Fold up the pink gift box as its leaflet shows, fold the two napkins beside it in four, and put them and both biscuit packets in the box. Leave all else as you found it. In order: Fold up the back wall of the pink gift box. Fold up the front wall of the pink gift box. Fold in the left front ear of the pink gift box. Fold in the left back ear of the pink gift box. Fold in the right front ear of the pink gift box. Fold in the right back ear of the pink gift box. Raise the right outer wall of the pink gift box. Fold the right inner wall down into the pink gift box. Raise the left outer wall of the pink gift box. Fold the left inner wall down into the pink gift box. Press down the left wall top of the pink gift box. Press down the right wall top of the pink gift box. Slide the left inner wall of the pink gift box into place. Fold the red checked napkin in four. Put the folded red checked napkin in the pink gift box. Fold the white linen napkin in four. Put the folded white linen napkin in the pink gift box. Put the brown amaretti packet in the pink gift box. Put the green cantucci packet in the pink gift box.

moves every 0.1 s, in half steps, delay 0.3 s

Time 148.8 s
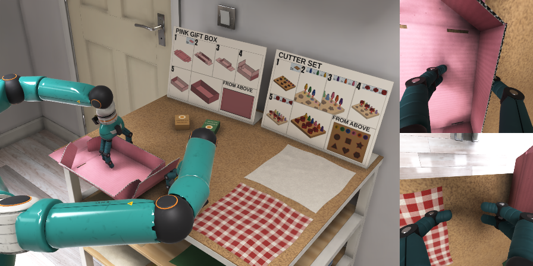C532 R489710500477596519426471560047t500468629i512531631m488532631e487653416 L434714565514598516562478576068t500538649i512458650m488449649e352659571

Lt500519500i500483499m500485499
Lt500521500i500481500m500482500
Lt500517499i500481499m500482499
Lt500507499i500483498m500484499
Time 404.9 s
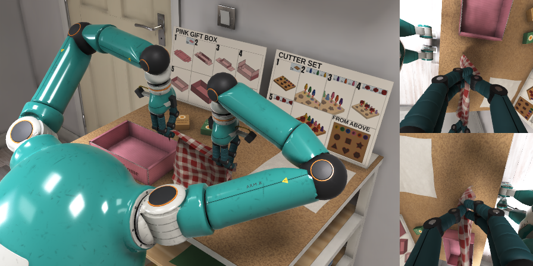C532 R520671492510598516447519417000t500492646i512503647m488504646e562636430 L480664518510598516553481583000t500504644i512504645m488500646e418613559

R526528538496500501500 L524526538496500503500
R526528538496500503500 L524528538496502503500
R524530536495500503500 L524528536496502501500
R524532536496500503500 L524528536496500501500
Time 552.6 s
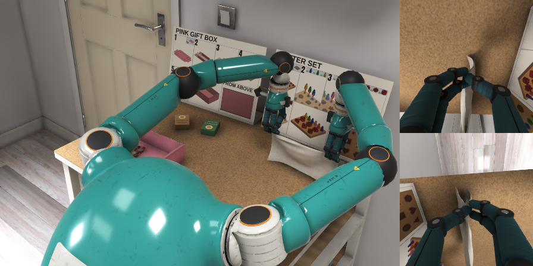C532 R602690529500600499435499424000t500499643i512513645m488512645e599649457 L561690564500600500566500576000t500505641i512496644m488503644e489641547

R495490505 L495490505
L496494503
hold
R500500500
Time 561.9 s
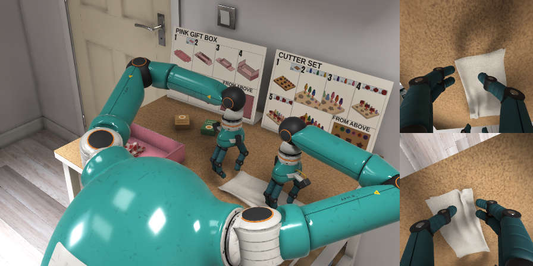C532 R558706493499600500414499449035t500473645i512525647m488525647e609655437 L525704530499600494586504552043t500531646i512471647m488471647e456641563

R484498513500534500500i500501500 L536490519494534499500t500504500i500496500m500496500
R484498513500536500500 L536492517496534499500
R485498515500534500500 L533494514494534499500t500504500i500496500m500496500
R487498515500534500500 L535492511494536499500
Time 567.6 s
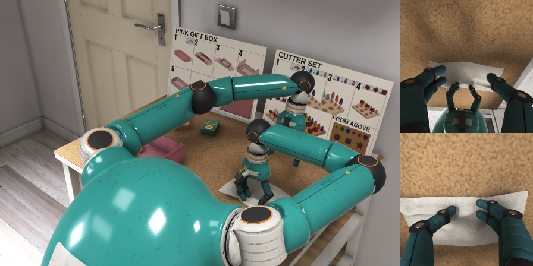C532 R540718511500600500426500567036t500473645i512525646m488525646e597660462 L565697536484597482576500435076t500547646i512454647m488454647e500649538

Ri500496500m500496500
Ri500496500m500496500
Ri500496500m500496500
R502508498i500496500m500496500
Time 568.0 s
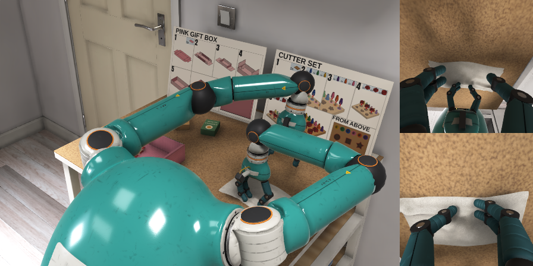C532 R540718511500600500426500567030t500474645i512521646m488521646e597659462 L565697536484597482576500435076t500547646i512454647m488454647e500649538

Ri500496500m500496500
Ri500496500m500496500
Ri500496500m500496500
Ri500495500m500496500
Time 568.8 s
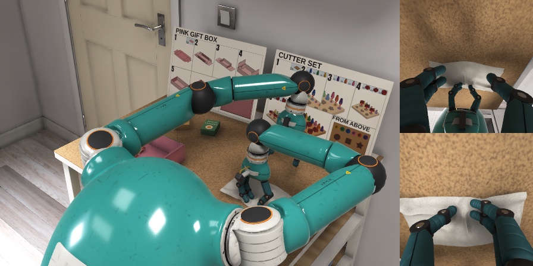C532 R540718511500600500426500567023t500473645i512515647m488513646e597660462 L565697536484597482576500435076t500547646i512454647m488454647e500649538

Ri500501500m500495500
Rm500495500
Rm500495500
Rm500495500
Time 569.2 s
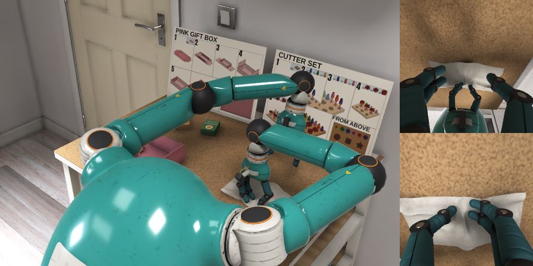C532 R540718511500600500426499567021t500473645i512514647m488509646e597660462 L565697536484597482576500435076t500547646i512454647m488454647e500649538

Rm500495500
Rm500495500
R502506498t500506499i500495499m500496498
Rt500513496i500490496m500492495
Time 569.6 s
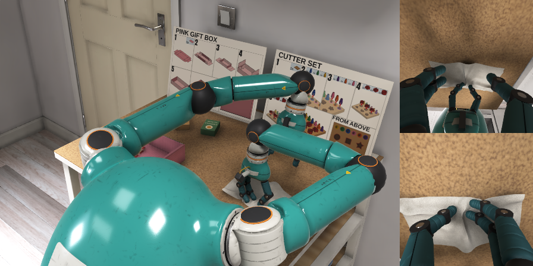C532 R540718511500600500426499567019t500473645i512514647m488505647e597660462 L565697536484597482576500435076t500547646i512454647m488454647e500649538

R502508500t500518494i500486495m500489494
Rt500515495
Rt500510497i500492497m500492497
R502504498t500510497i500494498
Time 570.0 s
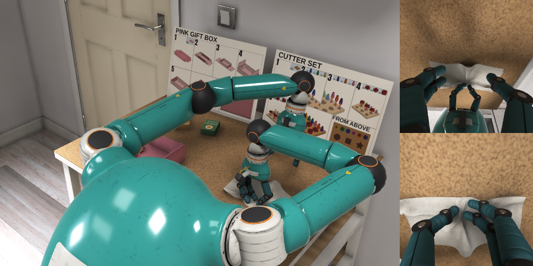C532 R541719511500600500426500567005t500481643i512508645m488498644e597660462 L565697536484597482576500435076t500547646i512454647m488454647e500649538

R502506498
Rt500510496i500494498m500491496
R502508498m500490496
Rt500511496
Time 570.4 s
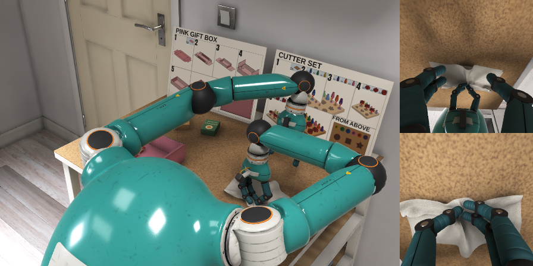C532 R541719511500600500426500567000t500485643i512503643m488498644e597660462 L565697536484597482576500435076t500547646i512454647m488454647e500649538

hold
R504508497i500494498
hold
Rm500490495
R503506495t500512495i500493497
hold
R504508497
R502508498
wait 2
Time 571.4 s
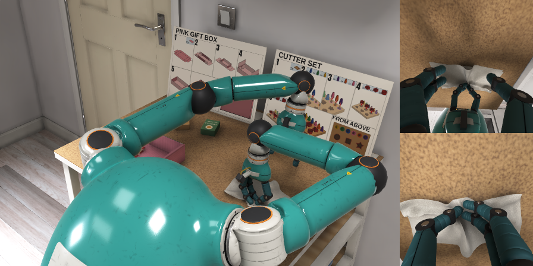C532 R541719510500600500426499567000t500485643i512502643m488497645e598660461 L565697536484597482576500435076t500547646i512454647m488454647e500649538

hold
R502500498
R500494500
R500492502
R498490500
R500488500i500494498
R500486500
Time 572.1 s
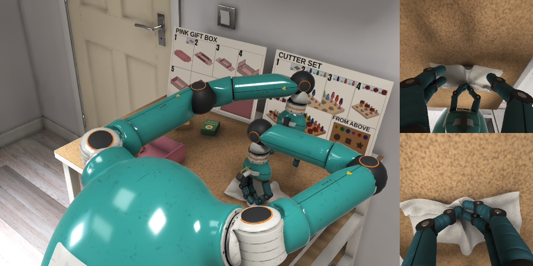C532 R541718510500600500426500567000t500485643i512501643m488497645e598659461 L565697536484597482576500435076t500547646i512454647m488454647e500649538

R500484500
R500482500
R500480502
R500478500
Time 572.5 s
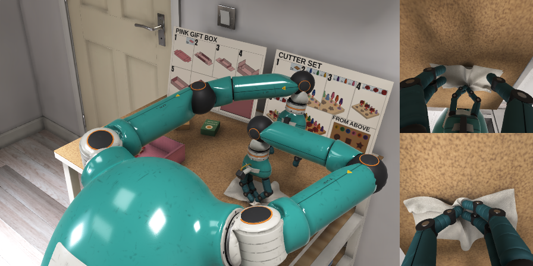C532 R541715510500600500426500567000t500485643i512500644m488497645e598658461 L565697536484597482576500435076t500547646i512454647m488454647e500649538

R500478500
R500476500
R500478500
R500480500
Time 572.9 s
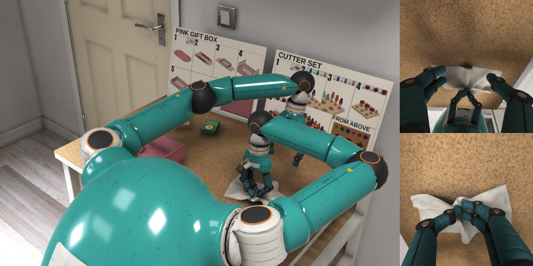C532 R541711510500600500426500567000t500485643i512500644m488497645e598656461 L565697536484597482576500435076t500547646i512454647m488454647e500649538

R500482500
R500486500
R500492500
hold
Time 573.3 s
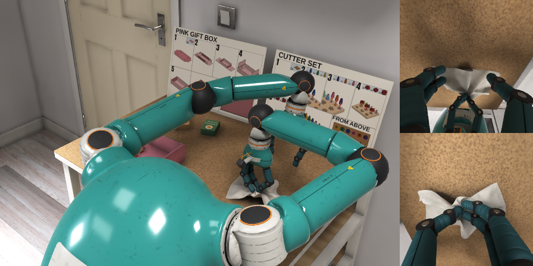C532 R541706510500600500426500567000t500485643i512500644m488497645e597654461 L565697536484597482576500435076t500547646i512454647m488454647e500649538

hold
hold
hold
hold
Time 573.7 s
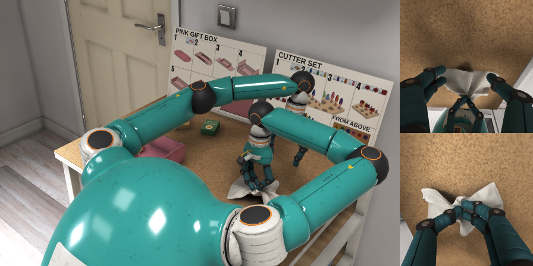C532 R541704510500600500426500567000t500485643i512500644m488497645e597653461 L565697536484597482576500435076t500547646i512454647m488454647e500649538

R500498500 L500504500498500500500t500499500i500501500m500501500
R500496500 L502508498495502503500t500497500i500502500m500503500
R500494500 L502514498493502505500t500498500
R500492500 L502516498495502505500t500495500i500504500m500504500
R500490502 L501518496493502507500t500498500i500503500
R500488502 L504520497491500508500t500496500i500503500m500504500
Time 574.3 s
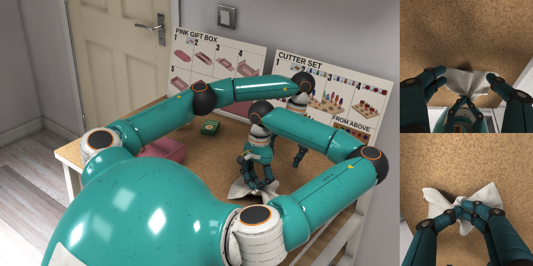C532 R541704510500600500426500567000t500485643i512500644m488497645e597652461 L565698536482596479575500434073t500545646i512455647m488456647e501650537

R500488500 L505522497491502508500t500489498i500508499m500509499
R500490498 L503520495493502507500t500496500i500505500m500504500e544520426
R500490500 L499512494t500495500i500505500m500505500e532514445
R500492500 L497504496498500502500t500502500i500501500m500499500
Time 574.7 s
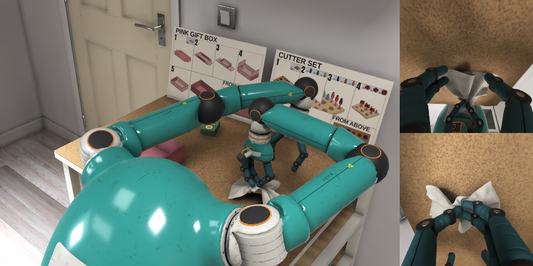C532 R541702511500600500426500567000t500485643i512500644m488497645e597651461 L565702535477594474575500434066t500541646i512459647m488460647e506653531

R500498500 Lt500502500i500499500m500499500
R500500500 Lt500502500i500499500
hold
hold
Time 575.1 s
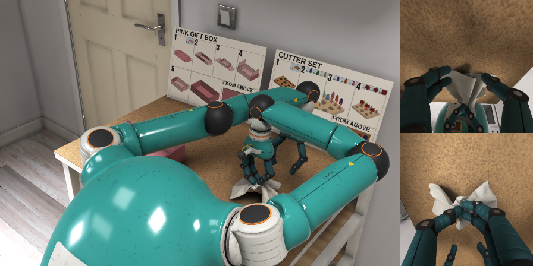C532 R541700511500600500426500567000t500485643i512500644m488497645e597650461 L565705534474592471575500433056t500537645i512464647m488464646e512656521

hold
hold
R497500496 L500502498t500499500i500501500m500501500e491504518
R495500493 L497502495498500500500e479506537
R493500493 L493502493
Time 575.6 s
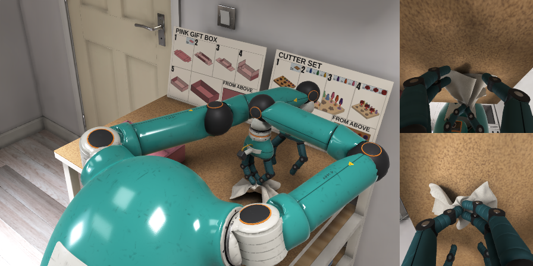C532 R541700511500600500426500567000t500485643i512500644m488497645e597650461 L565705534474592471574500433058t500538645i512463647m488463646e512656521

R493500493 L492502491
R492500491 L494502491498500502500
R492500489 L492502491t500501500i500499500m500499500
R489500488 L490504490496500503500
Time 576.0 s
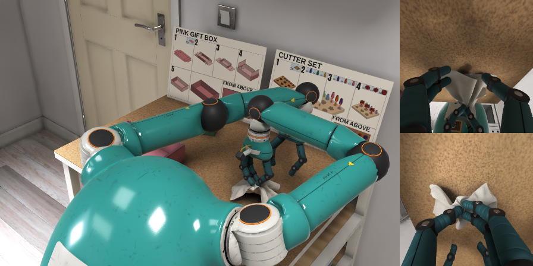C532 R540700509500600500426500567000t500485643i512500644m488497645e597649461 L564705533474592471574500433057t500537645i512464647m488464646e509657527

R487500486 L490504490
R485500485 L491502485
R485498485 L489502486496500503500
R485498485 L487504486e489498516
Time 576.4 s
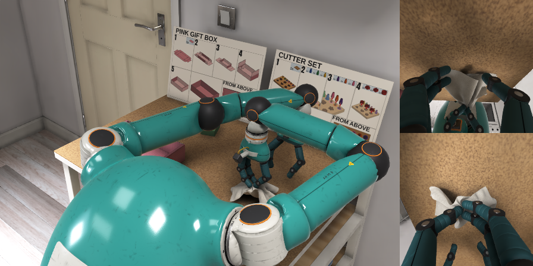C532 R538700507500600500426500567000t500485643i512500644m488497645e597649461 L562706531472591469574500433058t500538645i512463647m488463646e506658531

R485500485 L487504486496500503500e487494517
R485500485 L489502486e489496516
R485500485 L489504486496500503500t500501500e490500512
R487500484 L489504486e492498512
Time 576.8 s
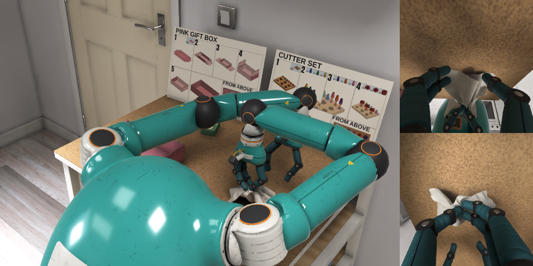C532 R535700503500600500426500567000t500485643i512500644m488497645e596649461 L560706528471590468574500433058t500538645i512463647m488463646e503659535

R487498486 L491502487496500503500e491496508
R487500488 L492504489e493498507
R490500490 L492502491i500499500m500499500e493496507
R492500489 L492500491498500500500e493492507
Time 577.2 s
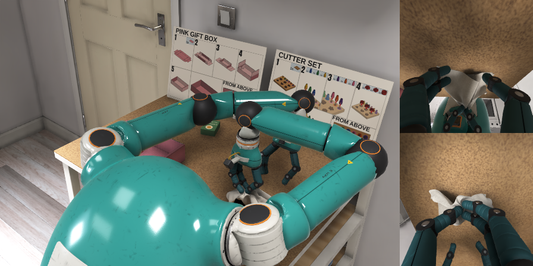C532 R532699500500600500426500567000t500485643i512500644m488497645e596648462 L558707525470589466574500433059t500538645i512463647m488463646e501659538

R492502491 L495504493e497494505
R493502493 L495504493498500502500e498496502
R495498493 L495500495e498492502
hold
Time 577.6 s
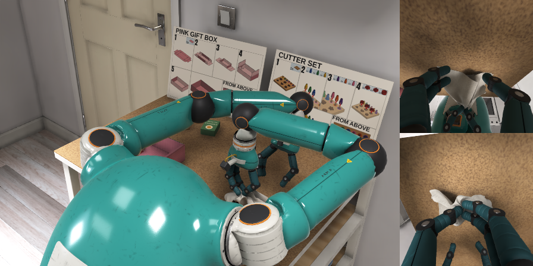C532 R529700498500600500426500567000t500485643i512500644m488497645e595648462 L556707523469588465574500433059t500539645i512463647m488463646e500657540

hold
hold
hold
R500496498 L498500498498500500500t500501500i500499500m500499500
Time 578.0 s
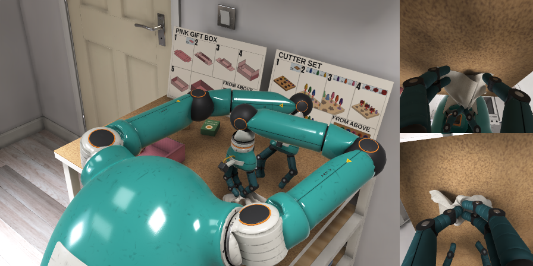C532 R528699497500600500426500567000t500485643i512500644m488497645e595648463 L555707522468588465574500433059t500539645i512463647m488463646e499656540

R498492498 L495498497496500503500t500502500i500498500m500498500
R497490496 L493496497495500503500
R497488496 L493496497495500503500t500502500i500498500m500498500
R495486497 L492498500497500505500
R495484497 L492498500497500505500t500502500i500498500m500498500
R495484497 L491496498495500505500i500498500
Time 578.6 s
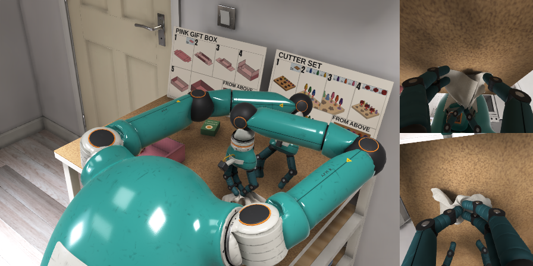C532 R528698496500600500426500567000t500485643i512500644m488497645e595647463 L554707521467587463574499433062t500540645i512461647m488461646e499657541

R495484497 L489494496493500505500t500503500i500497500m500497500e500498502
R495480497 L487496496493500507500e500496500
R495478497 L487494496493500507500t500503500i500497500m500497500e500496500
R493476497 L487494496491500508500e500492498
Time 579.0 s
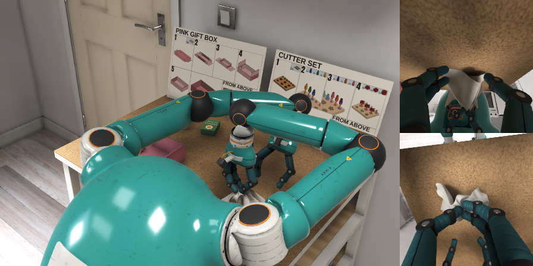C532 R527695495500600500426500567000t500485643i512500644m488497645e594645463 L553706521464584460574500433065t500542645i512460647m488460646e499657541

R493478497 L487494496491500508500t500503500i500496500m500496500e500498500
R494474499 L487492496491500508500i500497500e498498500
R494476499 L485494495491500508500t500504500i500496500m500496500e498498502
R494474499 L483492497491500508500
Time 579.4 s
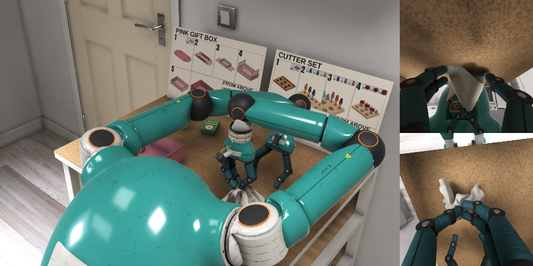C532 R526690495500600500426500567000t500485643i512500644m488497645e593642463 L550705520459580455574500433071t500545645i512457647m488457646e499656541

R492474500 L485496495491500508500t500503500i500497500m500497500
R492474502 L485496495489500508500t500502500
R492476502 L485494495491500508500t500503500i500497500m500497500
R492478502 L487494496491500508500e500494500
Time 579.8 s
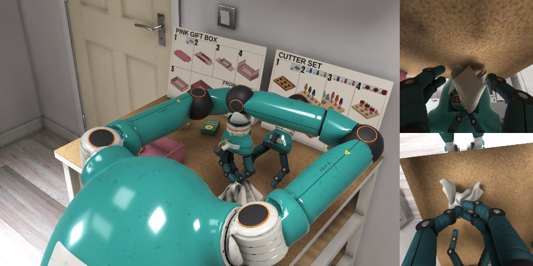C532 R525685494500600500426500567000t500485643i512500644m488497645e592639463 L546703519455574450574500433078t500548645i512453647m488453646e498656541

R492478502 L487494496491500508500t500503500i500497500m500497500e502486498
R492480502 L489494496493500507500e500490498
R493482504 L489496496493500505500t500502500i500498500m500498500e500490500
R495484503 L489496498495500505500e500490500
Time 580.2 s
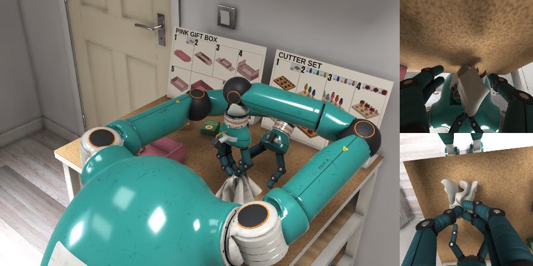C532 R523680495500600500426500567000t500485643i512500644m488497645e590636464 L543702518451568445574500433084t500551645i512450647m488450646e497657542

R495484503 L492496500495500505500t500502500i500498500m500498500e500492498
R495488503 L493498497495500505500e501492496
R495490503 L493498497497500505500i500498500m500498500e500494498
R496488503 L493496497496500503500t500501500e498492500
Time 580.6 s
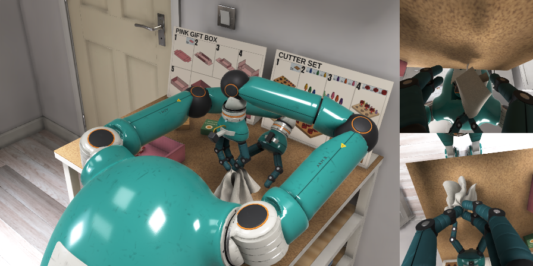C532 R521675495500600500426500567000t500485643i512500644m488497645e588633465 L541701517448563442574500433088t500553645i512448647m488448646e497654542

R496490501 L494498499496500503500e500494500
R498494500 L496498499
hold
hold
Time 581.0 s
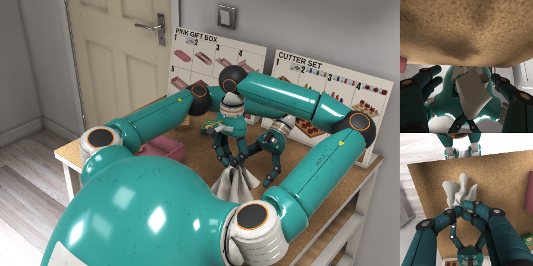C532 R520673496500600500426500567000t500485643i512500644m488497645e587632466 L539700516446559440574500433091t500555645i512446647m488446647e497653542

hold
hold
hold
hold
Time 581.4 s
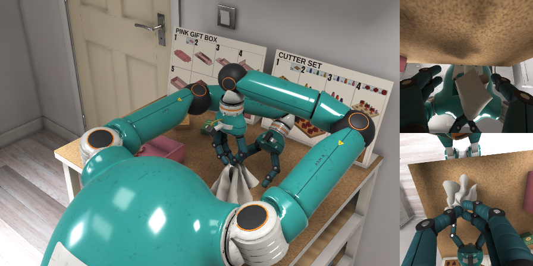C532 R520672496500600500426500567000t500485643i512500644m488497645e587631466 L538700516446559440574500433092t500555645i512446647m488446647e497652542

hold
hold
hold
hold
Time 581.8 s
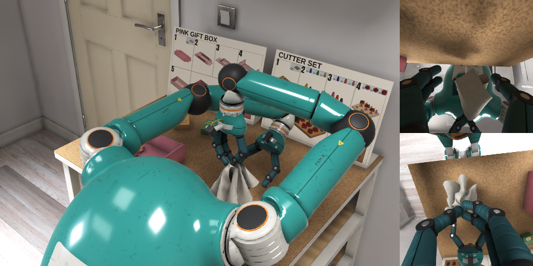C532 R520672496500600500426500567000t500485643i512500644m488497645e587631466 L538700516446559440574500433092t500555645i512446647m488446647e497652542

hold
hold
hold
hold
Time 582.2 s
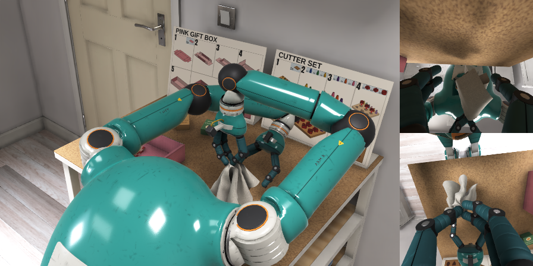C532 R520672496500600500426500567000t500485643i512500644m488497645e587631466 L538700516446559440574500433092t500555645i512446647m488446647e497652542

hold
hold
L500494508504500497500t500499500i500501500m500501500
L497490517505500495500i500499500
L496488521509500492500t500495500i500503500m500503500
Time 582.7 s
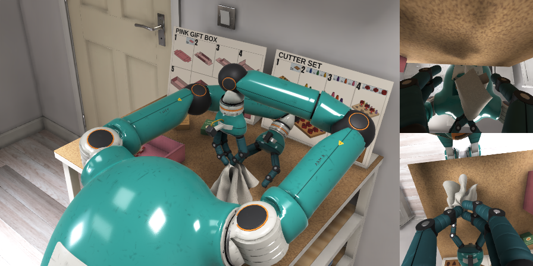C532 R520672496500600500426500567000t500485643i512500644m488497645e587631466 L538700516446558440574500433092t500555645i512446647m488446647e497652542

L494488522510500490500t500497500m500503500
L493486526510500490500t500496500m500503500
L491484528510500490500t500491500i500507500m500508500
L487484527514500487500t500501500i500501500m500501500
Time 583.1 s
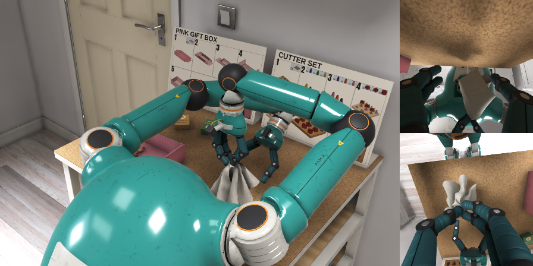C532 R520672496500600500426500567000t500485643i512500644m488497645e587632466 L538698520448564443574500433088t500552645i512447647m488448646e495649543

L481484526516500487500t500496500i500505500m500506500
R507500505 L475484527516500487500t500502500i500502500m500501500
R514500509 L469486529514500487500t500499500i500503500m500504500
R518500511 L467488529514500487500t500492500i500508500m500508500
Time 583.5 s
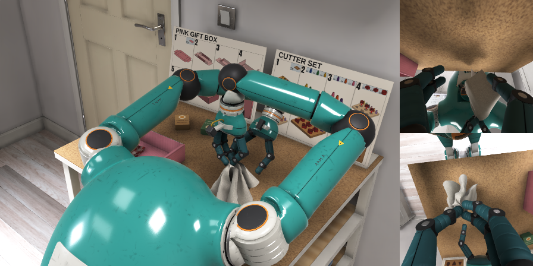C532 R520672496500600500426500567000t500485643i512500644m488497645e587632466 L535695526454573449574500433079t500548646i512452647m488453646e489643547

R518500511 L465488527516500487500t500496500i500504500m500503500e445462519
R518500511 L463486528515500485500t500501500i500501500e440458516
R520502510 L463488528514500487500t500496500i500505500m500505500
R521502512e508496488 L462492526514500489500t500498500i500501500m500501500
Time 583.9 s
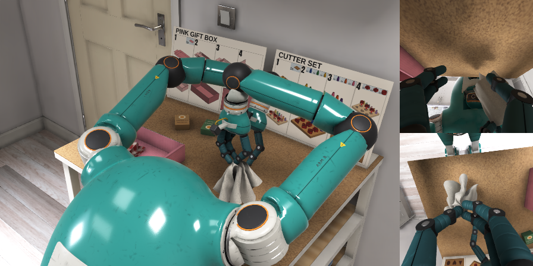C532 R523672498500600500426500567000t500485643i512500644m488497645e588632465 L529692532462583458574500433069t500544646i512457647m488458646e478635552

R523500514e507488484 L466492523514500489500t500496500i500503500m500503500
R524500516e506494489 L467494521512502489500t500499500i500501500m500499500
R524500516 L469496520508502490500i500501500m500501500
R526502517 L473498518509500492500t500496500i500503500m500503500
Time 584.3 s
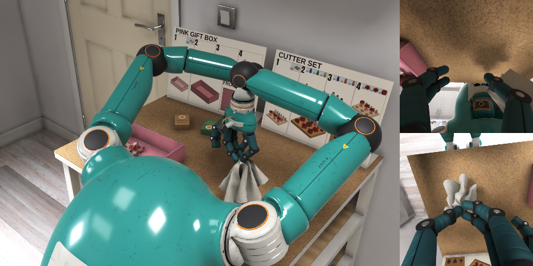C532 R528672500500600500426500567000t500485643i512500644m488497645e590633463 L521690538471590468574500433065t500542646i512460647m488461647e465628555

R526502519 L476498515509500492500t500499500i500501500m500501500
R529502521 L478498513507500493500t500496500i500503500m500503500
R529502523e504494491 L480498512505500495500t500500499i500500499m500499500
R532502526e502484487 Lt500501500i500500499
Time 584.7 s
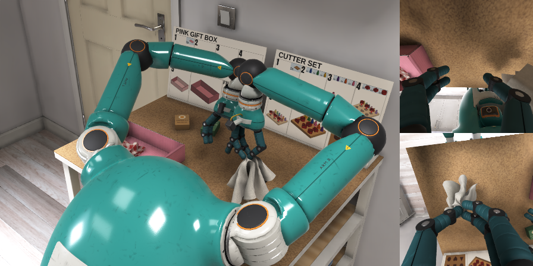C532 R533672504500600500426500567000t500485643i512500644m488497645e591633461 L515690542477594475574500432061t500539646i512462647m488462647e455625557

R532502528e500488492 L496500503t500501500i500499500m500499500
R535504532
R538502537
R541506541
